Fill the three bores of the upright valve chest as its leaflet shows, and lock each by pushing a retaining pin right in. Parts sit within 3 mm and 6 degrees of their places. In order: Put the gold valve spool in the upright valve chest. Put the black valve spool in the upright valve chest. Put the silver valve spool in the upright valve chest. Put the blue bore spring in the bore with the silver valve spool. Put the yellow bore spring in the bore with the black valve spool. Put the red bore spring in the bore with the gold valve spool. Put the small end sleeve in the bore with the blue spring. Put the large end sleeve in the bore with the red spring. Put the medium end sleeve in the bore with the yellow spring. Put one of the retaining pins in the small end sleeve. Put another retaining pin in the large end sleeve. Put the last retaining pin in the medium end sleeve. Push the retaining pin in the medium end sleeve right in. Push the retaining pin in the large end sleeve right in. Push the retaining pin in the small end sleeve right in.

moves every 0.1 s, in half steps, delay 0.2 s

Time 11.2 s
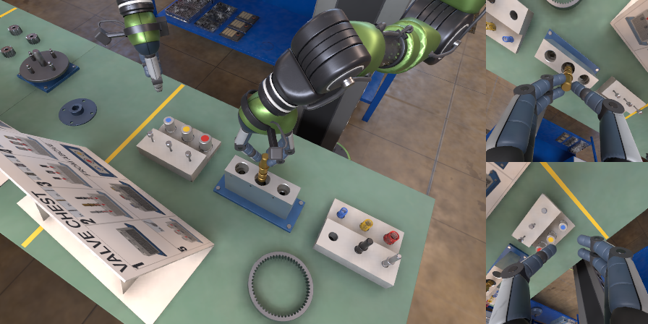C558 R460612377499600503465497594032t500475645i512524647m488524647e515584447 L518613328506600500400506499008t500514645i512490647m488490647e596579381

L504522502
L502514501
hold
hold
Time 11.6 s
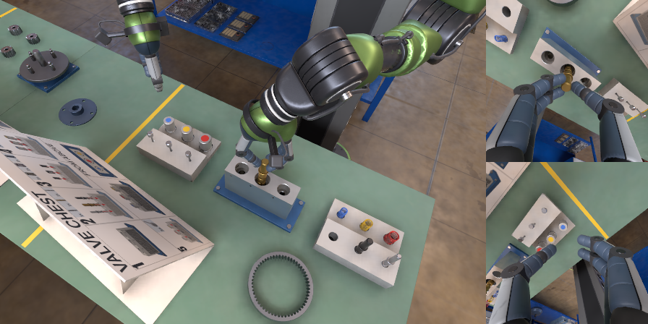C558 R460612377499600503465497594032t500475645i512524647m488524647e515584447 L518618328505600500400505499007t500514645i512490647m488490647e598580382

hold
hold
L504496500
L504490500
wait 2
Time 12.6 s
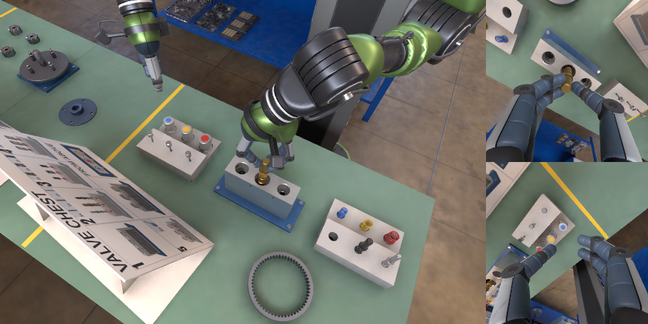C558 R460612377499600503465497594032t500475645i512524647m488524647e515584447 L519618328505600500400505499007t500514645i512490647m488490647e598580382

hold
hold
hold
hold
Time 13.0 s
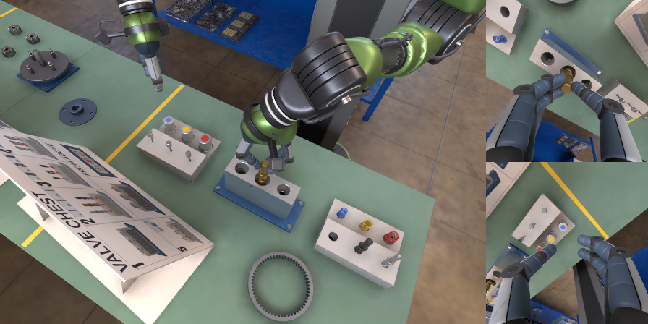C558 R460612377499600503465497594032t500475645i512524647m488524647e515584447 L518619328505600500400505499007t500514645i512490647m488490647e599580382

L502516501
L502532501
L502546501
L502548501
L502542501
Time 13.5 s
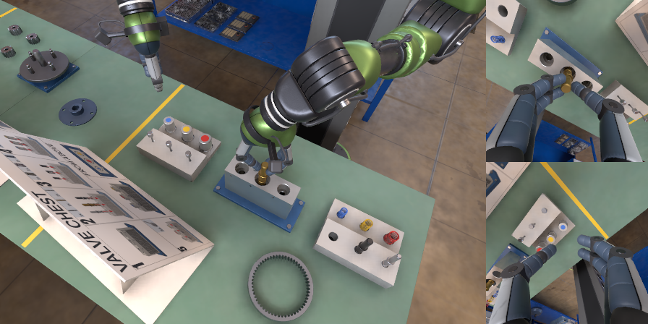C558 R460612377499600503465497594032t500475645i512524647m488524647e515584447 L518621328505600500400505499007t500514645i512490647m488490647e599580382

L504532502
L504520502
hold
hold
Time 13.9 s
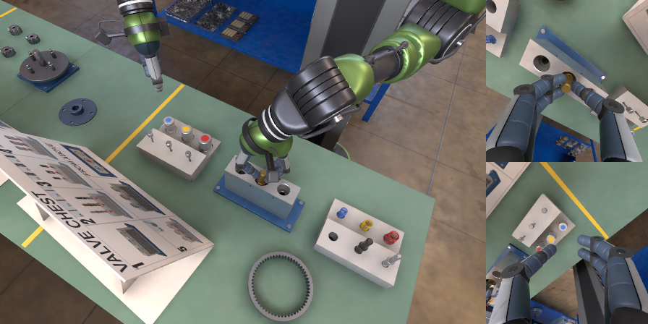C558 R460612377499600503465497594032t500475645i512524647m488524647e515584447 L518628327505600500400505499007t500514645i512490647m488490647e599581383

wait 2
Lt500499500i500501500m500501500
L501500503t500501500i500501500m500501500
Lt500502500i500498500m500498500
Lt500503500i500497500m500497500
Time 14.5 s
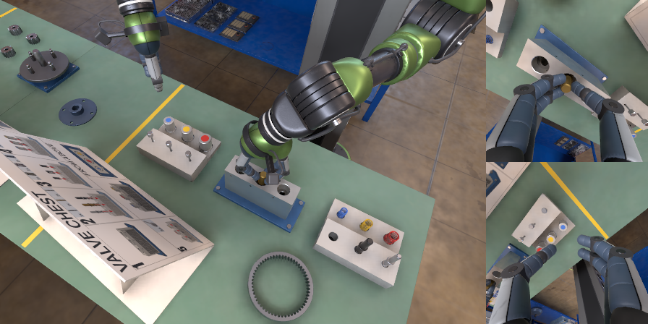C558 R460612377499600503465497594032t500475645i512524647m488524647e515584447 L519630328505600500400505499008t500515645i512490647m488490647e600581383

Lt500504500i500495500m500495500
L502494501t500504500
L506472496t500504500i500497500m500497500
L515450491t500502500i500496500m500496500
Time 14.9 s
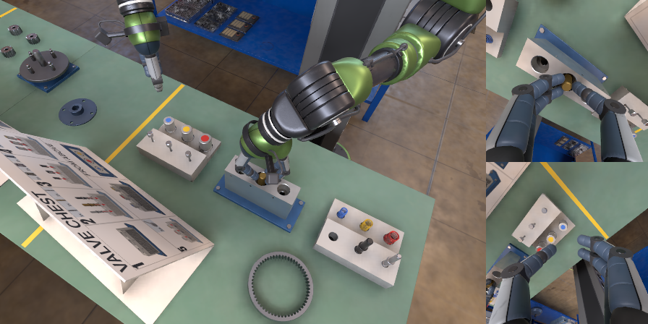C558 R460612377499600503465497594032t500475645i512524647m488524647e515584447 L519630328505600500400505499014t500518645i512486647m488486647e600581383

L541438474t500499500m500497500
L569446456t500499500
L595468441501500498500
L608490431
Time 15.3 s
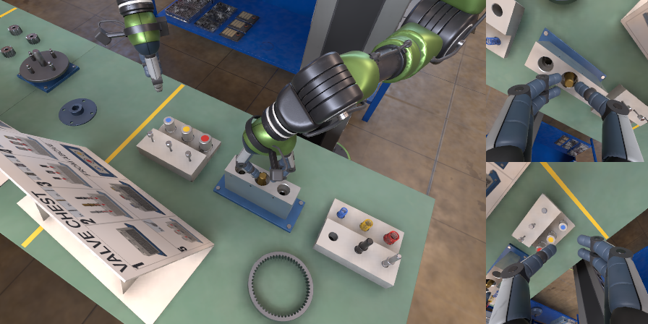C558 R459612377499600503465497594032t500475645i512524647m488524647e515584447 L521623325504600500400504499020t500520645i512483647m488482647e601581382

L614506427
L617514424499500497500
L617516426
L617518426500500496500
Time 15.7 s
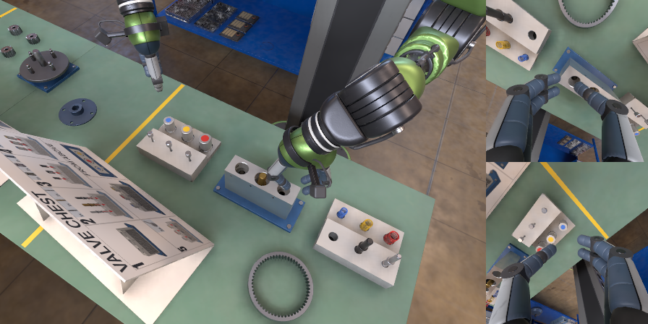C558 R460611377499600503465497594032t500475645i512524647m488524647e515584447 L538621315505600500400505499020t500519645i512482647m488482647e606582381

L614520427
L611524430
L595534441499500497500
L574542453
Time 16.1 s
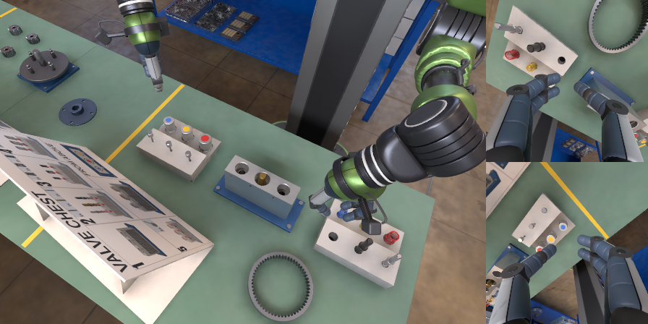C558 R460611377499600503465497594032t500475645i512524647m488524647e515584447 L556624303506600500400506499020t500519645i512482647m488482647e610581378

L547544472
L526540485
L511528494
hold
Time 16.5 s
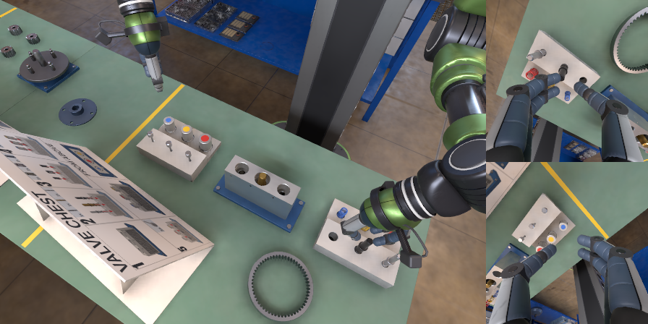C558 R460611377499600503465497594032t500475645i512524647m488524647e515584447 L567630296507600500400507499020t500519645i512482647m488482647e611581376

hold
hold
hold
L501498503t500496500i500506500m500506500
